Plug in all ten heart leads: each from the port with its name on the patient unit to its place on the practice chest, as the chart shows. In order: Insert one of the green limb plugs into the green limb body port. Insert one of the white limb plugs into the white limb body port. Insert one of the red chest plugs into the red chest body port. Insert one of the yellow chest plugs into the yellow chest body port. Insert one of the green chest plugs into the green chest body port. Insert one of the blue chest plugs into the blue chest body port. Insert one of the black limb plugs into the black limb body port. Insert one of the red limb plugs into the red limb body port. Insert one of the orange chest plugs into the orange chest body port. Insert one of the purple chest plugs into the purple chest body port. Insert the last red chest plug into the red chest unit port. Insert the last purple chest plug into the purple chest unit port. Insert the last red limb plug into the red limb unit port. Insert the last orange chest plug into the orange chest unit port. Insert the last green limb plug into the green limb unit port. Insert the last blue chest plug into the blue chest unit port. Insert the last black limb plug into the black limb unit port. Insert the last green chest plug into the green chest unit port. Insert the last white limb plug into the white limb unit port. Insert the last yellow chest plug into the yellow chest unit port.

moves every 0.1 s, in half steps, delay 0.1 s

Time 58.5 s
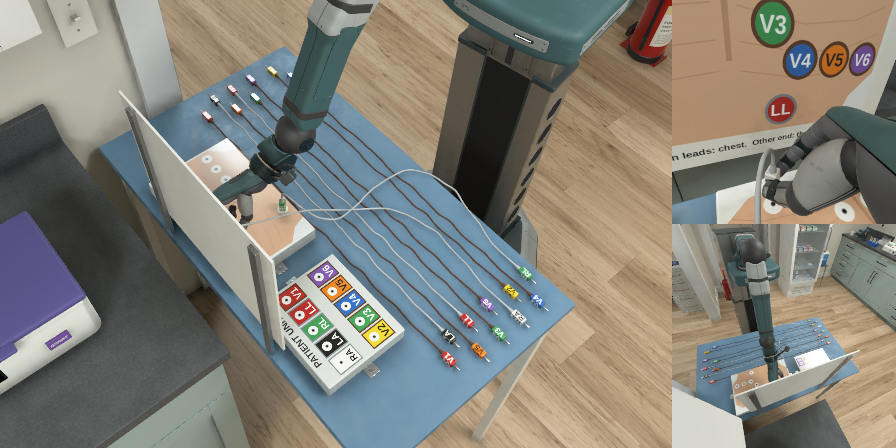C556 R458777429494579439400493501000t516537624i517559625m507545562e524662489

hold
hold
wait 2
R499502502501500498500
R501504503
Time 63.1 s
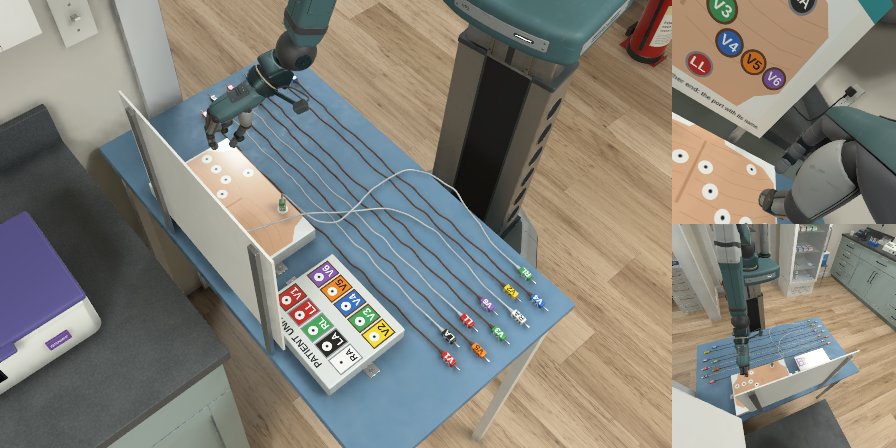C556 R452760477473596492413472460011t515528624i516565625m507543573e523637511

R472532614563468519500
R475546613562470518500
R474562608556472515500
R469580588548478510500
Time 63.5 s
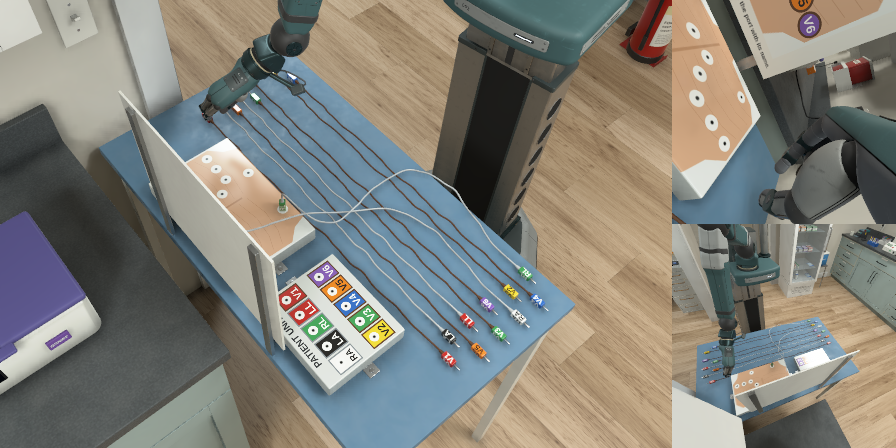C556 R445769506455584530431489428011t515528624i516565625m506544574e515645521

R469590565535484507500
R475580543523490504500
R481558528515494502500
R492530514
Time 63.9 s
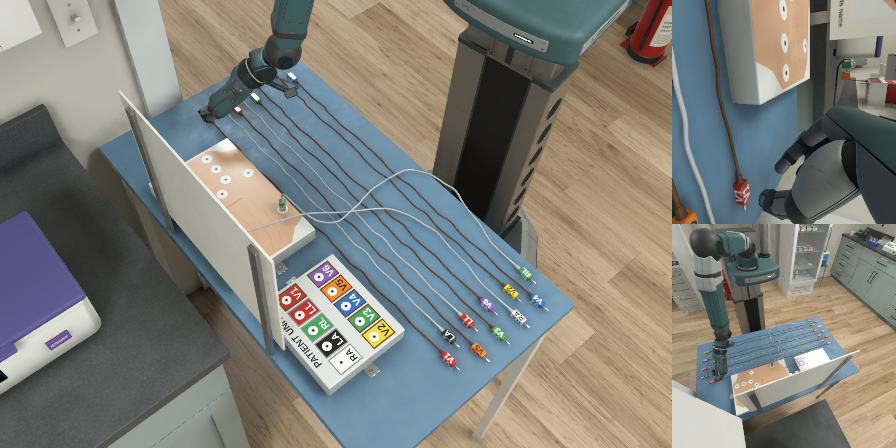C556 R438785518448574543439504421011t515528624i516565625m506544574e510659525

R498508503502498501500
hold
R500500500500500500500
R500502500t500499500i500501500
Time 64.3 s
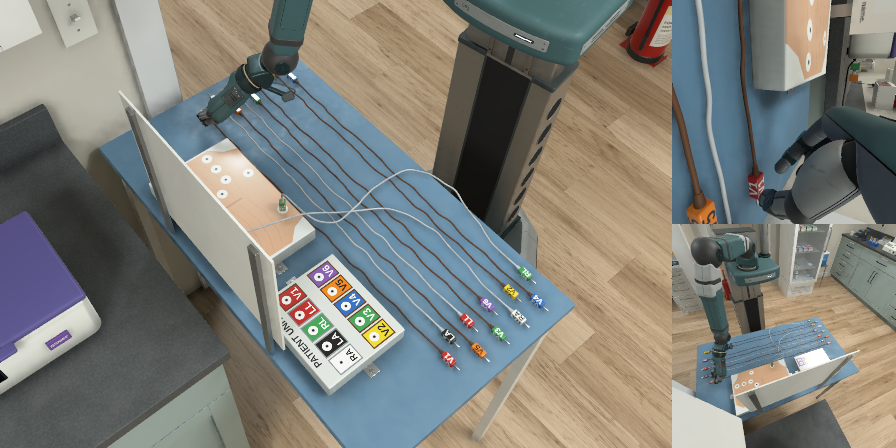C556 R437788520447572545440506420011t515528624i516565625m506544574e508663526

R498512503501500503500t500503499i500496499m500500499
R496522507504498505500t500502500i500498500m501500500
R493522508504498505500t500504499i500496499m500500499
R494518506t500501501i500498501m500500501
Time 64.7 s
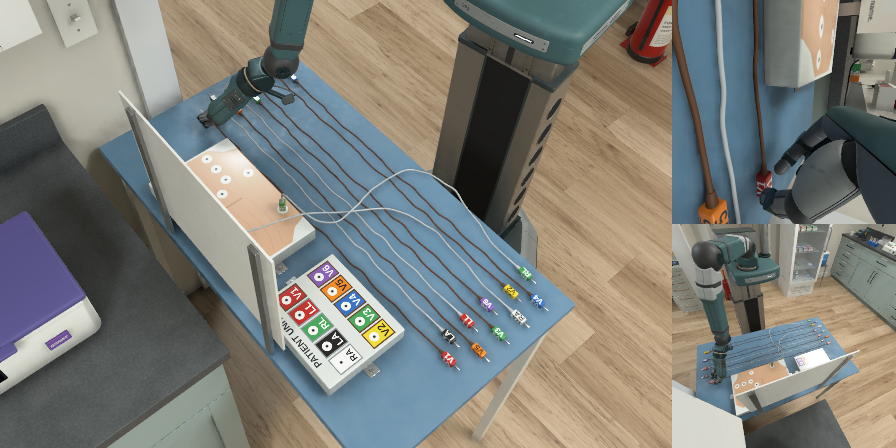C556 R436792522445570546441506419008t516530623i516563625m507544574e507667526

R495510504t500502501i500498501
Ri500498501
Rt500503500i500496500
Rt499504500
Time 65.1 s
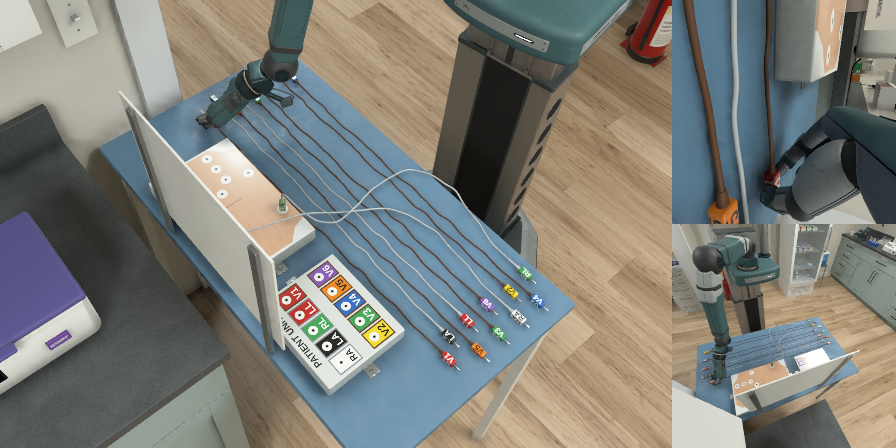C556 R436793522444569546441506420005t516532624i516561626m506543574e507669526

Rt500504499i501494498m500500499
Rt501509497i502489496m500500497
Rt501507498i501491497
Rt501508498i501493498m500500497
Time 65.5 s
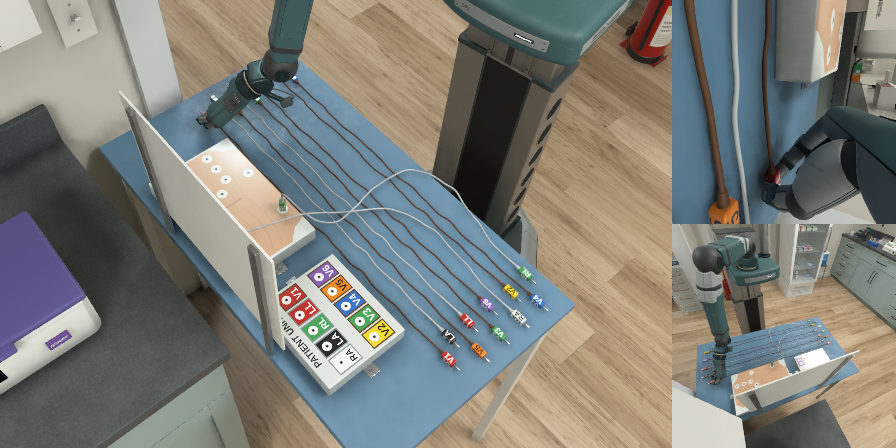C556 R436793522444569546441506420002t515534624i516558625m506544573e507669526

Rm500500497
Rm500500497
Rm500500497
hold
R500498500498502499500m500500497
R503478499496502500500
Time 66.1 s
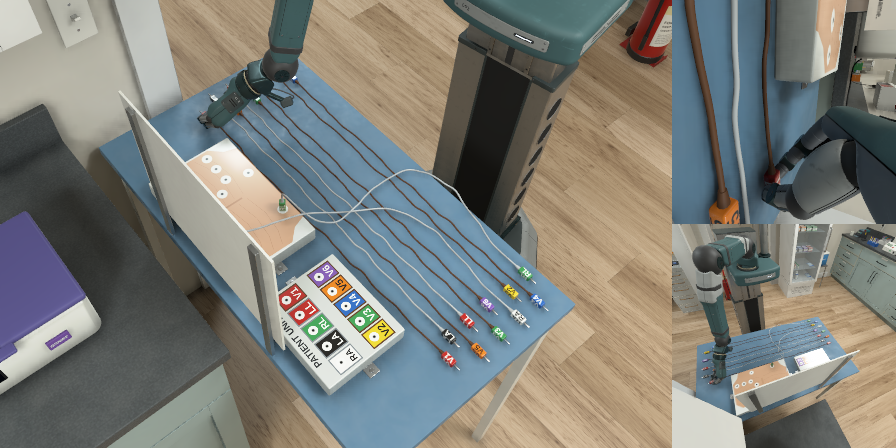C556 R436793522445569546441506420002t515534624i516558625m506544568e507669526

R506452494493504500500
R508426482485508498500m500500497
R513412466474514496500
R517422440461520495500t502509498i501492498m500500497
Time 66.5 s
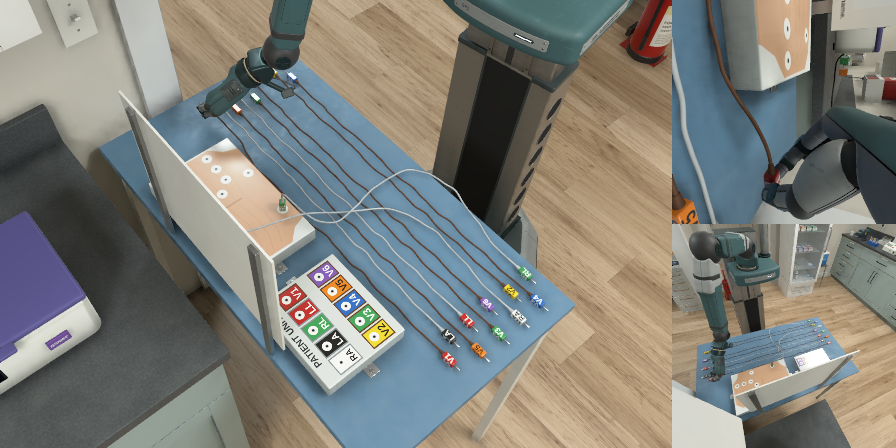C556 R437781519448574542437500423002t515534624i516558625m506544565e509659526

R520438414448524493500t502511497i501491497m500501498
R525456403443526490500t502512496i502489496
R529466399442526489500t502513495i502488495
R535472398441526486500t502514495i502486495
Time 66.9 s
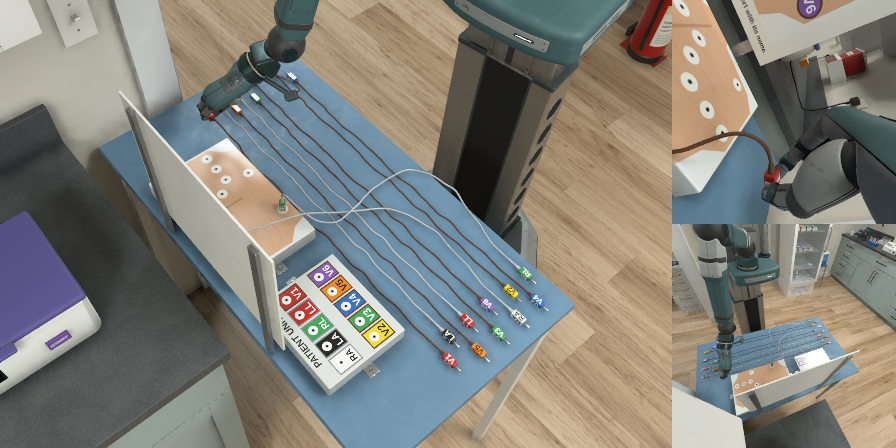C556 R443769500458589519423477440002t515535624i516557625m506545563e515646520

R539476398440524483500t502516495i502485495
R544478398438524482500t503518494i503483494
R547480400439524481500
R547484405440524476500t503516495i503484494
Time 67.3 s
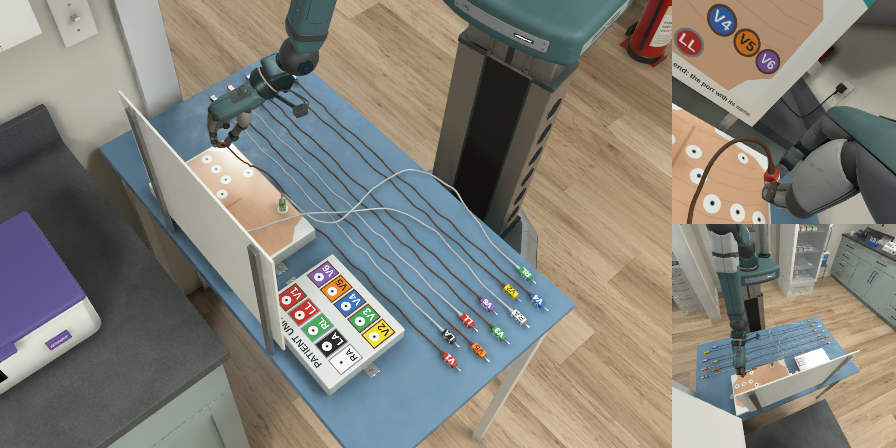C556 R452764477470594483411466470001t515535624i516557625m507545563e520642511

R540488410440526476500t502514495i502486494
R521502417443526475500t502513496i502487495
R500520426445526475500t502511496i502489496
R474546445455526478500t502512496
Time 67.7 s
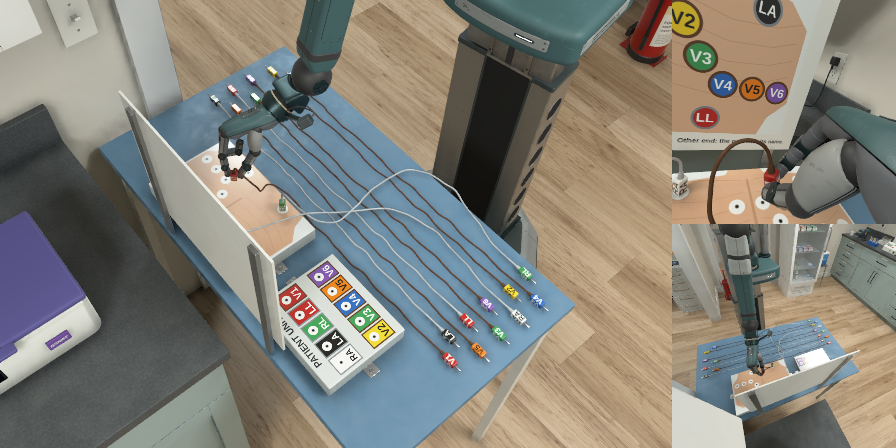C556 R458764455481581444402480504002t516535624i516557625m507545563e523646501

R459566464465522484500i502488496
R468566483480514491500t502514496i502487496
R488550497t502515495i502486495
R498526503
